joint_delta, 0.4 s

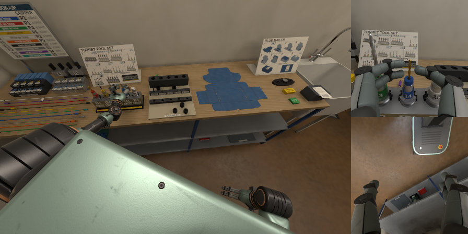R joints -36 10 135 8 -98 -83, 226 -258 47, 1 0 -100, 1 100 0, 126, tips 0 -75 146, 12 74 147, -12 74 147. L joints -19 48 89 -71 -35 -146, 521 617 195, 86 50 -1, 50 -86 -1, 18, tips 0 18 129, 12 -17 130, -12 -17 131. Torso joints 869. Base. Head 24 57. Camera 116 30 737, 50 23 -84, 41 -91 0

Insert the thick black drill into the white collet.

R501500500500499500500t500500500i500500500m500500500 L515403571519424399500t500500500i500500500m500500500 B500500500 E500500
